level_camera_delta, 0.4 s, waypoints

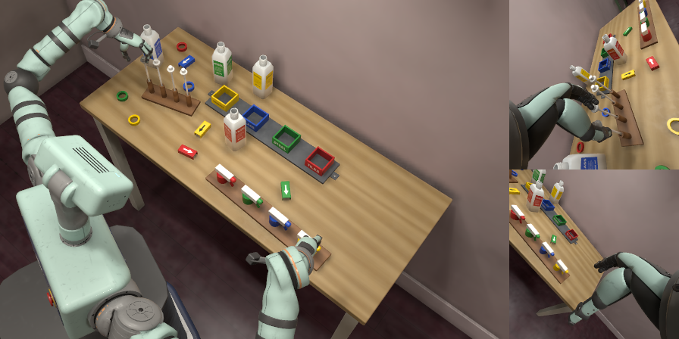R 107 1056 407, 0 100 0, 57 0 82, 81, tips 13 -10 103, 18 89 104, 3 90 105. L -366 1170 1125, 0 100 1, -100 0 -1, 45, tips 13 -11 104, 20 -69 105, 6 -69 105. Base. Camera 1385, 0 85 52, 100 0 0

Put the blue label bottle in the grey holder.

R499499505499500500500t500500500i500500500m500500500 L500503504500500500501t500500500i500500500m500500500 B555590500
